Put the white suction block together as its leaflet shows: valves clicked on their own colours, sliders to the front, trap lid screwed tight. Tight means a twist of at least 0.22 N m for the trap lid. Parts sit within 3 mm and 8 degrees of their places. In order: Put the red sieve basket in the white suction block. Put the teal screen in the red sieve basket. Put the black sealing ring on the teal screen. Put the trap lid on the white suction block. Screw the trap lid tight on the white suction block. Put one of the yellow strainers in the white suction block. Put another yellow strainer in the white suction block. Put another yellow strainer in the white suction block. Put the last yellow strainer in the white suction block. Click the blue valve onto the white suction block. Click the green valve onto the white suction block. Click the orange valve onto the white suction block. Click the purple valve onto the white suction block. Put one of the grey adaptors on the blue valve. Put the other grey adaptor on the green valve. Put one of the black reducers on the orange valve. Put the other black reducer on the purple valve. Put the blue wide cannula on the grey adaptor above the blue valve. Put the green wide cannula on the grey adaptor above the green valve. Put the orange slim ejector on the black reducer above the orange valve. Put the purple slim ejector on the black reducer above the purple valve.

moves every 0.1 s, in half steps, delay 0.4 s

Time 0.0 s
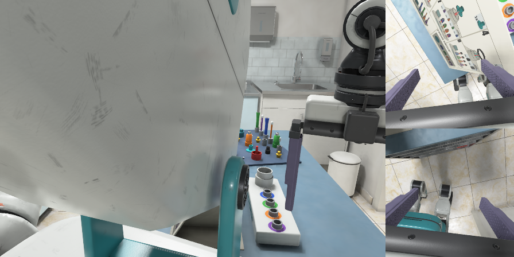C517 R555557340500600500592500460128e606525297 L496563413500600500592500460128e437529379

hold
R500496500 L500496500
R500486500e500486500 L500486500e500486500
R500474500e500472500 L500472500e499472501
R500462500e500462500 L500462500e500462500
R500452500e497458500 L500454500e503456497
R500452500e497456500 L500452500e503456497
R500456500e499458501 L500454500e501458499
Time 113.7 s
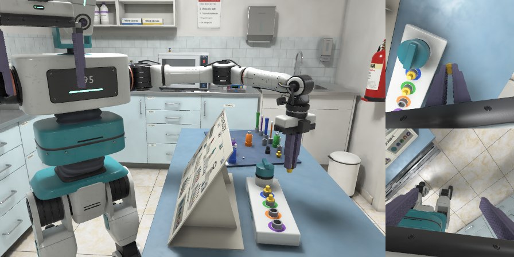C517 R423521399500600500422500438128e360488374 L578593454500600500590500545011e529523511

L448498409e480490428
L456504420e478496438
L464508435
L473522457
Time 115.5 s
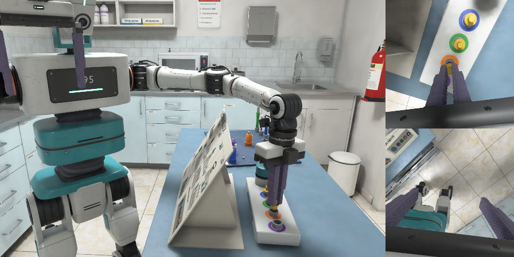C517 R423521399500600500422500438128e360488374 L557600416500600500590500544011e521527482

L500510500
L500514500
L500514500
L500512500
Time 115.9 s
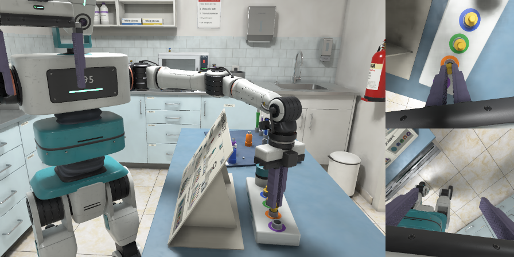C517 R423521399500600500422500438128e360488374 L557602416500600500590500544011e521527482

L500508500
hold
hold
L500506500500500500519
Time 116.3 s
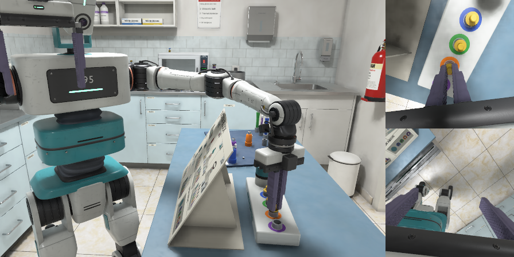C517 R423521399500600500422500438128e360488374 L557605416500600500590500544011e521529482

hold
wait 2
L500498500
L500474503
L507452510500498500500
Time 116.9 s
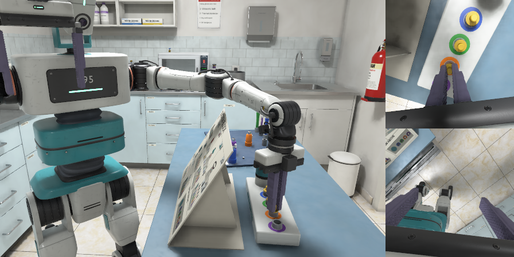C517 R422521399500600500422500438128e360488374 L557605416500600500590500544024e521529482

L527448535500496500500
L548460564499494499500
L561478580497492500500
L562494587497492500500
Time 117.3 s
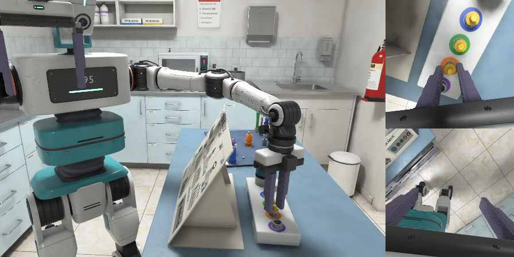C517 R423521399500600500422500438128e360488374 L557602417500600500590500545030e522527484

L560502589497492500500
L560504589499492499500
L557506591499492499500
L554506594497492497500
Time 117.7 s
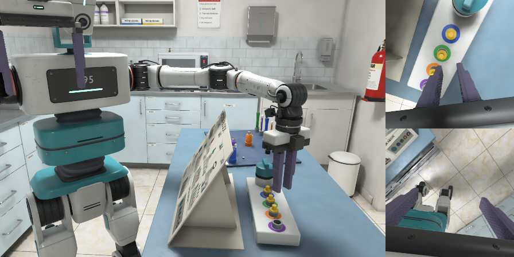C517 R423521399500600500422500438128e360488374 L567595431501600498587500549030e527524497

L550506595497490497500
L546504597499490499500
L543504599499492499500
L539504601499492499500
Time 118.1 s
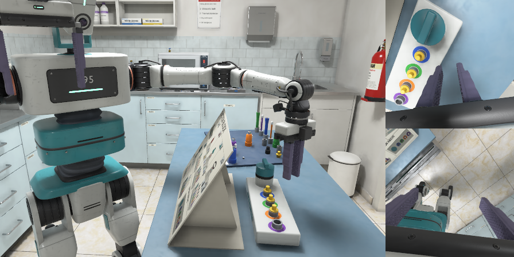C517 R423521399500600500422500438128e360488374 L580596451502600497584500554030e529525511

L533506603497492497500
L526506604497492497500
L519504605499490499500
L513504605499490499500
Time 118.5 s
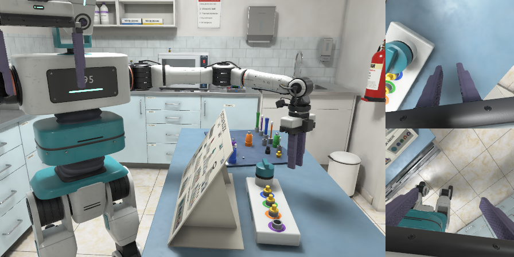C517 R423521399500600500422500438128e360488374 L590597473504600495580500560030e528526525

L507504608499492499500
L503504609499492499500
L501506608497492497500
L502508605497492497500
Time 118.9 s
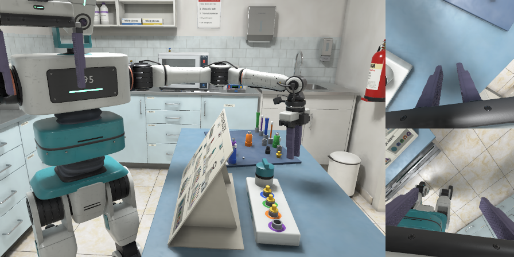C517 R423521399500600500422500438128e360488374 L595598496506600493576500565030e525527540

L501510589499492499500
L502514569
L501522545500496500500
L500526527
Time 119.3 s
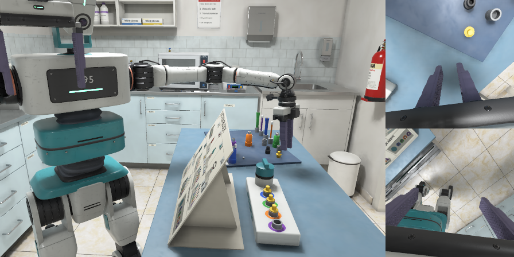C517 R423521399500600500422500438128e360488374 L595599520508599492572500570030e519527554

L501518510
hold
hold
hold
